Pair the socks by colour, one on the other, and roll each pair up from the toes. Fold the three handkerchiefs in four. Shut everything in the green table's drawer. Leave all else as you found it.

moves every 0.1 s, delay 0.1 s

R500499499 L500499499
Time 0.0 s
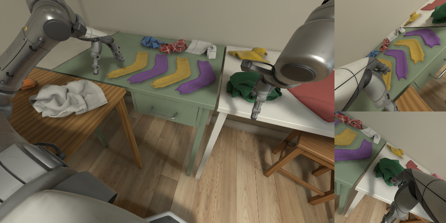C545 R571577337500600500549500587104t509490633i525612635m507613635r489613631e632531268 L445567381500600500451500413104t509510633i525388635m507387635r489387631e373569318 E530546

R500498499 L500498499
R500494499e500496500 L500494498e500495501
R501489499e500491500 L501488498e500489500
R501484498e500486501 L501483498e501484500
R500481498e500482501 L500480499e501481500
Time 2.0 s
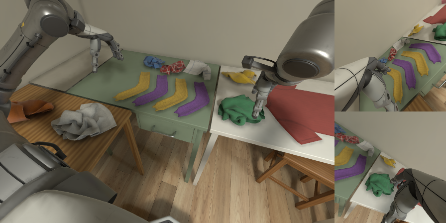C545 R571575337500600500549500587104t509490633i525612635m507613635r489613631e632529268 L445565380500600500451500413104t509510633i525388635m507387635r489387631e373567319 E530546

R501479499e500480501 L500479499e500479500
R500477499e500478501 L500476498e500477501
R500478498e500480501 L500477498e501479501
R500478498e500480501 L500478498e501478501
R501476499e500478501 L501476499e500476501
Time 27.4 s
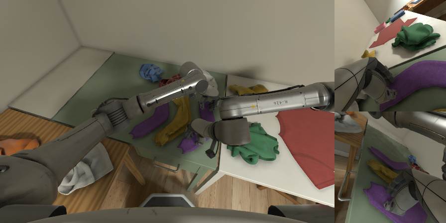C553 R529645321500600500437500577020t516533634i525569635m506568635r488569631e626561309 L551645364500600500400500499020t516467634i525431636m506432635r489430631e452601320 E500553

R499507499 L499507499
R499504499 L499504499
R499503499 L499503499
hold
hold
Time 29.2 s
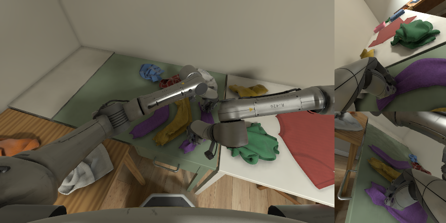C553 R529647321500600500437500577000t517542635i525556636m506558635r489555632e626563309 L551647365500600500400500499000t517458635i525444636m507442635r489447632e453602319 E500553

Rt501504500m500495500 Lt500498499m500506499
Rt500502499m500495500 Lt501491497i498506498m500503499
R500502499t502515495i497492497m500496498 Lt503476490i496514494m499507496
Rt504531487i495484493m499493495 Lt505462482i494521490m499510494
Rt506543478i493478489m499489493 Lt506457477i492524488m499512493
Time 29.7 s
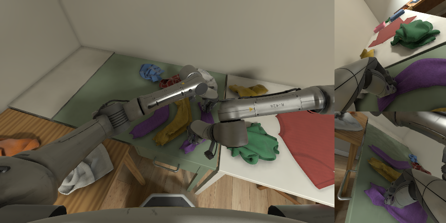C553 R529647321500600500437500577000t517543635i526554636m507554636r489551632e626563309 L551647364500600500400500499000t517457635i527446636m506446635r489448632e453602319 E500553

Rt506542477 Lt506458478
Rt505540478 Lt506459478
Rt505538479i492478489 Lt506459478m498511494
Rt505538479 Lt506459478
Rt505538478 Lt506459478
R499500499t505538478 L499500499t506459478
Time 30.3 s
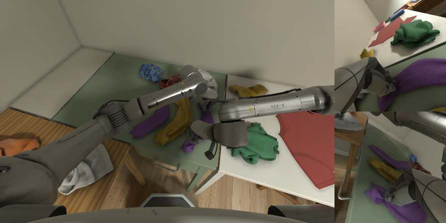C553 R529647321500600500437500577000t518549634i527554636m506555635r489551632e626563309 L551647365500600500400500499000t518455635i527445636m507446635r489448632e453602319 E500553

R499490499t505538478 L499490499t506459478
R498477500t505538478 L498477500t506459478
R497469500t505538478 L497468500t505460478
R496468499500500500500t505538478 L496467500t505460478
R495471499t505538478 L496471499t505461478m498512494
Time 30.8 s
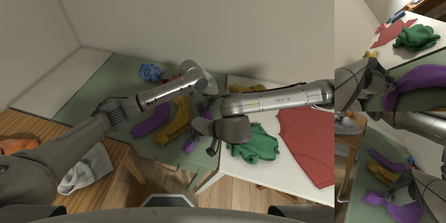C553 R529638321500600500437500577000t518549634i527554636m506555635r489551632e626555309 L550637365500600500400500498000t518454635i527445636m507446635r489448632e451598322 E500553

R495475501t505538478 L495474500t505461478
R494480501t505538478 L494479501t505461478
R493485501t505538478 L493484501t505461479
R489489502t505538478 L489489502t505461478r500499500
R484492503t505538478 L484491504t505461478
